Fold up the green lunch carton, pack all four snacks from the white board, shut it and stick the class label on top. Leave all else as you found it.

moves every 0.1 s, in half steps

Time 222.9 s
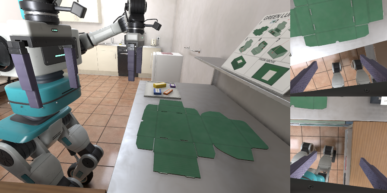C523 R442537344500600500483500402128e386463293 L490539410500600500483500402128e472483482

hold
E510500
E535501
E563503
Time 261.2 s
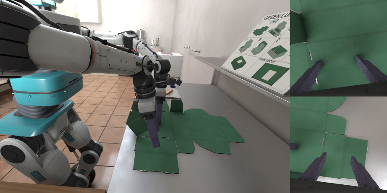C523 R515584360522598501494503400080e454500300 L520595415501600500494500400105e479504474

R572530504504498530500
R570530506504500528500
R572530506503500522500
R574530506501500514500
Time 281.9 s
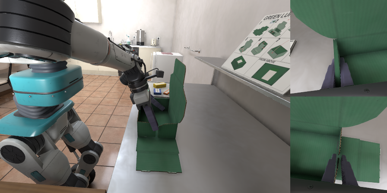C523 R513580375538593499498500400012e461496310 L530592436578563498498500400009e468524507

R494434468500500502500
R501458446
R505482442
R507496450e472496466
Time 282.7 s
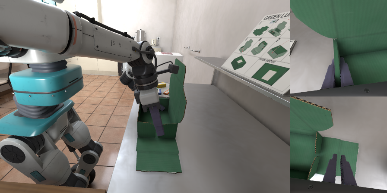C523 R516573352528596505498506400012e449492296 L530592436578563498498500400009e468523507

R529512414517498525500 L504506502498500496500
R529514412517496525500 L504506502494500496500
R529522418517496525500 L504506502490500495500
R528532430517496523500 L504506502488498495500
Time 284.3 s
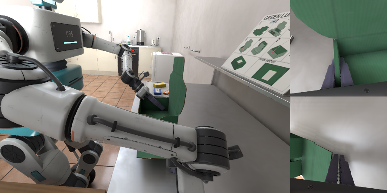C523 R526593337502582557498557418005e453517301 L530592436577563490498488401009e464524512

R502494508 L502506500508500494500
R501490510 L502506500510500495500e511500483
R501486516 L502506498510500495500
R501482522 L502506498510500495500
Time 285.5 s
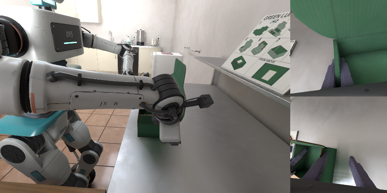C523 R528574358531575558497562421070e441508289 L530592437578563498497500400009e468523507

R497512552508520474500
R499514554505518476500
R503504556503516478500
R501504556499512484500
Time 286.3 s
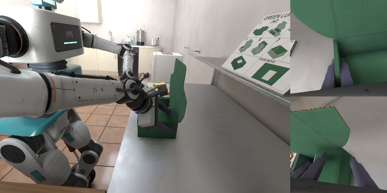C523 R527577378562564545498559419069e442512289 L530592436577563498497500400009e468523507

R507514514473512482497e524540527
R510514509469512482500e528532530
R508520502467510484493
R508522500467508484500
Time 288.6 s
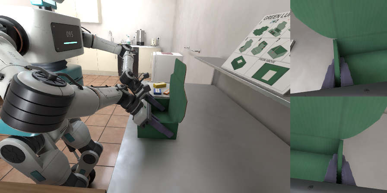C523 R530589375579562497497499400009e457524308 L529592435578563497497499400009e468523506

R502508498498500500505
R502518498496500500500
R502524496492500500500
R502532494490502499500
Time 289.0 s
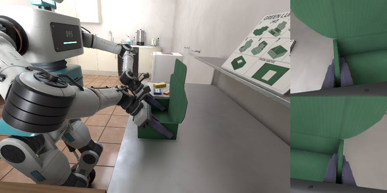C523 R530590375579561498499498400010e457525309 L529592435577563498498500400009e468523506

R502540492488502501505e509512521
R501544490486502503505e511512523
R501542490488504501500e509516521
R501538490492506500505
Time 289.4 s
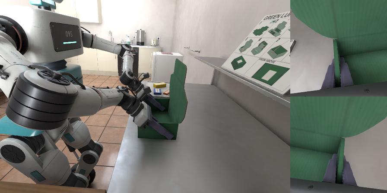C523 R530592375578562496500494400012e458524310 L529592435577563498498500400009e468523506

hold
hold
R502528492492506496510 L504502504500500494511
R502518494492506496523 L504498504500500494525
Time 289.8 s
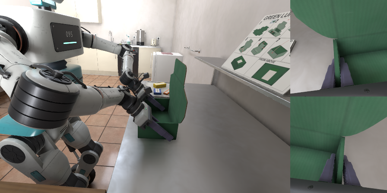C523 R530593374576564495499493400030e458524310 L529592435577563498498500400009e468523506

R504498498494504494500 L504490502500500496500
R502480502496502494500 L500478500500500498500
R492454504502504502500 L490460497500500508500
R478436501505504514500e501454484 L478444499501500518500e505454514
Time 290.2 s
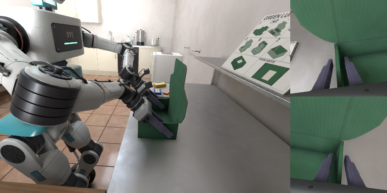C523 R528586375574567494498493400034e459522310 L528585435575567499498500400034e468521507

R466426496509502523500e498438474 L472430504500500526500e503434516
R462424494508500527500 L469426508500500530500
R466436494509500525500 L474436506501500524500
R474454492507500518503 L481454509501500518500
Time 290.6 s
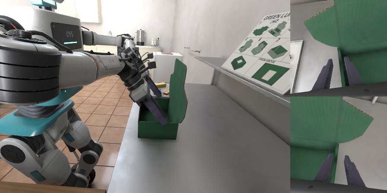C523 R521571373561579498498499400034e457510304 L522571437561579499498500400034e468508511

R483474479503500512500 L491476517499498512500
R484486461500500508507 L500488534500494508500
R480486435500500506500 L505492558500490508500
R475484414500500508503 L507492581497488510500e463488552
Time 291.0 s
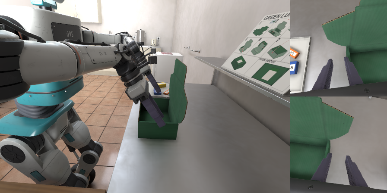C523 R516567362556583499498500400044e450506296 L522568447555583501503499400034e465505516

R471484406501500510500 L508496595497486512500e457486556
R473484410502500508500 L514500601497484512507e455490553
R478488429500502506500 L516502603497484512500e455494547
R485494451500500506500 L516502603497484512517
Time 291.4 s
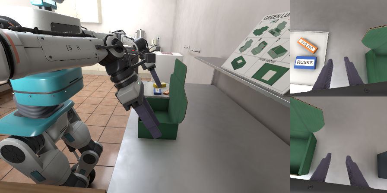C523 R511564345551586499498500400044e435504284 L525567469547588505515497401034e455503528

R494496474 L514504605497484512500
L510506603497484514520
R500500500498502500500 L508506603497484514500
L508506603497484512510
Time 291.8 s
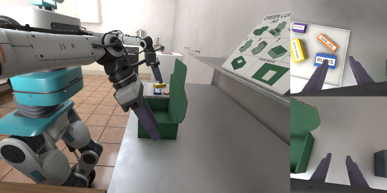C523 R510564342550586499498500400044e432503283 L527569492537593507527497404071e446503535

L506506605499484512500e477494517
L506504605499484512510e481494513
L508504605497484512500e487498509
R500502500 L506506603497482512504e494502506
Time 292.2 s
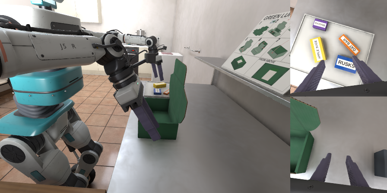C523 R510564342550586498498500400044e432503283 L528570512528596509537498407082e442503538

L506506599499484512500e502500500
L507504589499486512500e508500496
L504504566500490508500e508500496
L502502542500494504500e506500496
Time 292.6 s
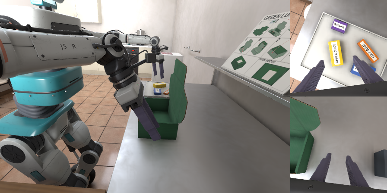C523 R510564342550586498498500400044e432503283 L530571532519598510547500412086e443503538

L501500520e504500500
L502500506e502500498
Le502500500
hold
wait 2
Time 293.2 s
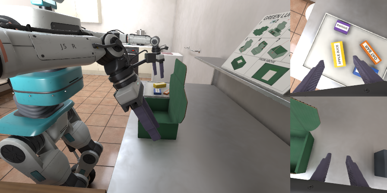C523 R510564342550586498498500400044e432503283 L530571534518598510548500412086e443503537

R498498500 L498500500
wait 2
L500500500
R500500500
hold
L502506500500498500492
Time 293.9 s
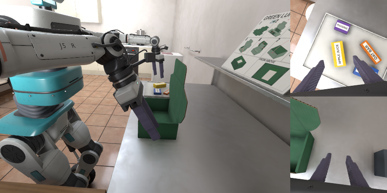C523 R510564342550586498498500400044e432503283 L530571534519598510548500412086e443503538

L506522502
L510544505
L514564509500498502500
L514570509500498500492
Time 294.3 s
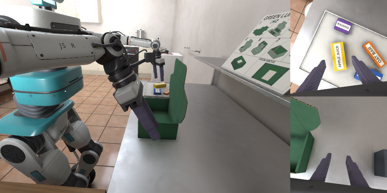C523 R510564342550586498498500400044e432503283 L531577535518598510549500413078e445506536

L512564507
L510548505500500500492
L506530504
L504516502
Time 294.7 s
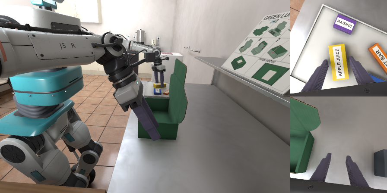C523 R510564342550586498498500400044e432503283 L534591536517598510549500413063e448510533

hold
hold
L500500500500500500492
hold
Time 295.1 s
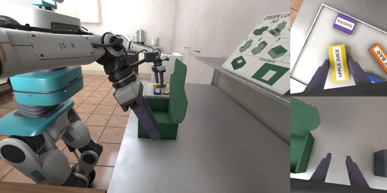C523 R510564342550586498498500400044e432503283 L534591536517598510549500413055e449510533

L500500500500500500492
hold
L500500500500500500492
hold
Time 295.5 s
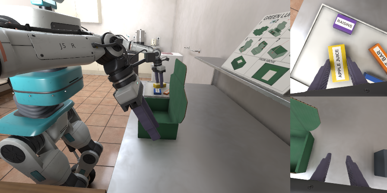C523 R510564342550586498498500400044e432503283 L534591536517598510549500413046e449510533

L500500500500500500492
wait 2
L500486500
L500470498e496482504
L499452488500502498500e496474508
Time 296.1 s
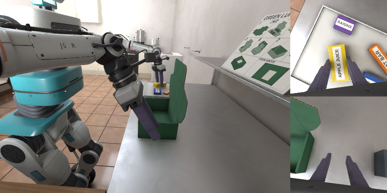C523 R510564343550586498498500400044e432503283 L534588536517598510549500413046e448509534

L498440472500504500500
L495446446500508500500
L495458422500514500500
L491470407500516502500
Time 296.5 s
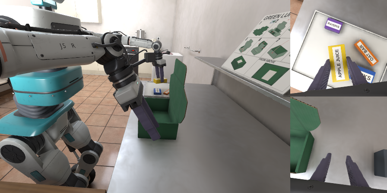C523 R510564342550586498498500400044e432503283 L533577525519598509544500410046e447505535

L494474399500518502500
L492478395500518500500
L492480393498518500500e523488483
L492478395498518500500e525486477
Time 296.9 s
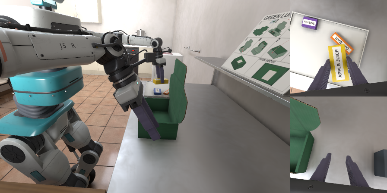C523 R510564342550586498498500400044e432503283 L531572502520598507531500405046e451503532

L490478395500518500500e530488474
L486482395500518502500
L484484397498518500500
L478492397498518500500
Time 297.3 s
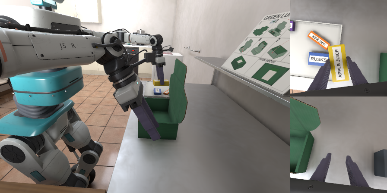C523 R510564342550586498498500400044e432503283 L528568479520598504518500402046e458501525

L474496396500518500500
L472498398500518500500e535494458
L472500398500518500500e535492454
L476500398498514500500e537496446
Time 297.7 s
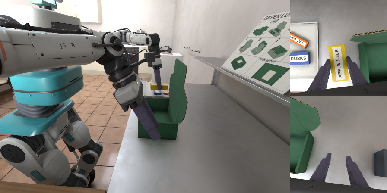C523 R510564342550586498498500400044e432503283 L522568456521598502504501400046e465500516

L480500397498510502500e538502440
L488500395e538502430
L494502393500502500500e539498416
L498500394e533500416
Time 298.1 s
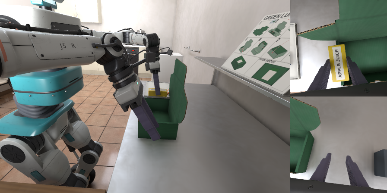C523 R510564342550586498498499400044e432503283 L519568436520598500500501400046e474500500

L498500394e527500411
L498502394e522498407
L498500394
L498500394
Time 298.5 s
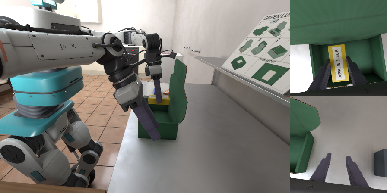C523 R510564342550586498498499400044e432503283 L519568409520598501499501400046e479500479

L498506398
L499522416
L500542436
L500568464e494530464
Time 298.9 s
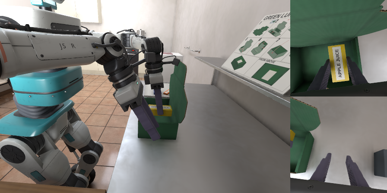C523 R510564342550586498498500400044e432503283 L518573390520598501499501400046e478504460

L501584486
L502580498
L500562502
L500538502
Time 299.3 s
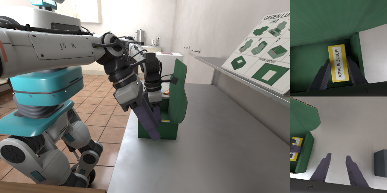C523 R510564343550586498498500400044e432503283 L518590388520598500499500400046e477512457

L500520500500500500511
hold
L500500500
hold
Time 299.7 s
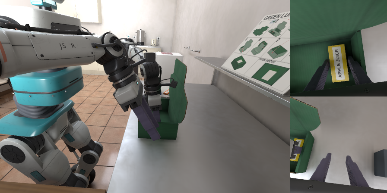C523 R510564342550586498498500400044e432503283 L518593388520598500499500400057e477514457

hold
hold
L500484500
L500466500
L500440500
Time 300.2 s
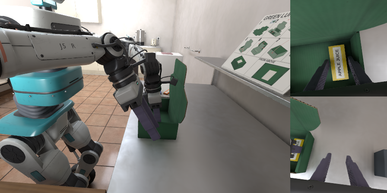C523 R510564342550586498498500400044e432503283 L518589388520598500499500400057e477512457

L500420504500500500500e505450512
L501414514500498500500e507446518
Re502496500 L500424526500494500500
L501448552500488500500
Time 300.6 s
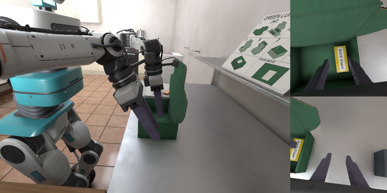C523 R510564342550586498498500400044e432503283 L519571391521598500501500400057e479502462

L503472578500480500500
L504490594500476502500
L504496600500476502500
L504498602502474502500
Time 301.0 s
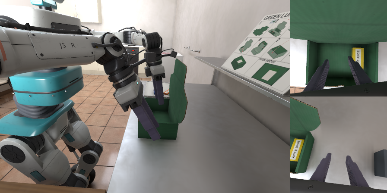C523 R510564342550586499498500400044e432503283 L519567411521598503518499402057e479500479

L504500604502474502500
L504500604502474500500e481492581
L504498606500474500500
L504498604500474502500
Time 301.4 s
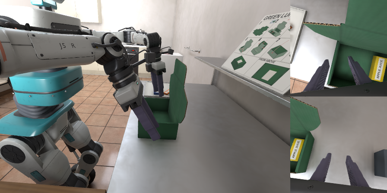C523 R510564342550586499498500400044e432503283 L520567434520598507537499407057e475499497

L506500605502474502500
L510500603502474500500
L512500603502474500503
L516502603500474500500e471496548
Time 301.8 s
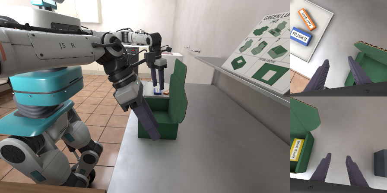C523 R510564342550586499498500400044e432503283 L522567457517598511555500416057e468500512

L522504601500474500508
L530504598500474500500
L539508592502476502505
L549512589502476500500
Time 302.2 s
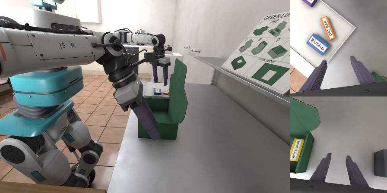C523 R510564343550586498498500400044e432503283 L529568479514598514570500429070e463501519

L557514586502474500500
L557514582500474500500e509502486
L552512571500478498500
L539506554502484498500
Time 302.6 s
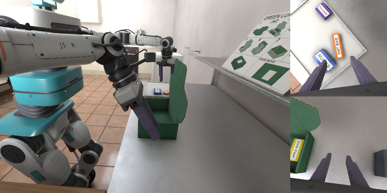C523 R510564343550586498498500400044e432503283 L541571497510598516582501443070e465502517

L526506534502490498503
L513502515
L504500504
hold
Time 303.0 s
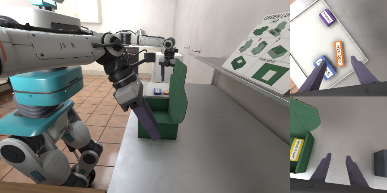C523 R510564342550586498498500400044e432503283 L544572502510598517585501447073e466503515

hold
hold
hold
L504516504500500500492
L506536506
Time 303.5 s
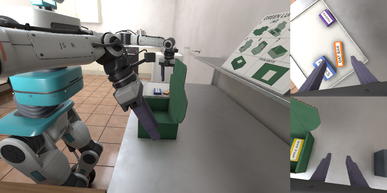C523 R510564342550586498498500400044e432503283 L545573502511598518585500447073e466503515

L507558510
L511570513500500498500
L511568513500500498492
L507556510
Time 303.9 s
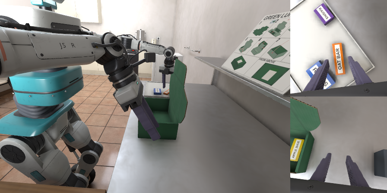C523 R510564342550586498498500400044e432503283 L546585504511598518585500447057e468510512

L506538506500500498492
L502522504
hold
L500502500
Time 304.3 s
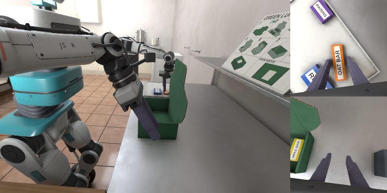C523 R510564342550586498498500400044e432503283 L547593506511598518585500447049e468513511

Le500492500
L500500500500500500492
hold
L500500500500500500492
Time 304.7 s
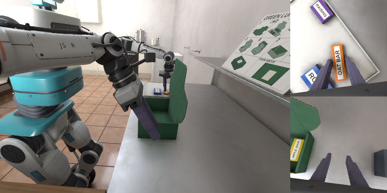C523 R510564342550586498498500400044e432503283 L547593506511598518585500447041e468512511

hold
L500500500500500500492
hold
hold
hold
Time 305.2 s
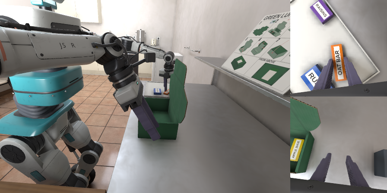C523 R510564342550586498498500400044e432503283 L547593506511598518585500447031e468512511

L500488500500500500492
L500472500500502500500
L496454494500504500500
L489442485500508502500
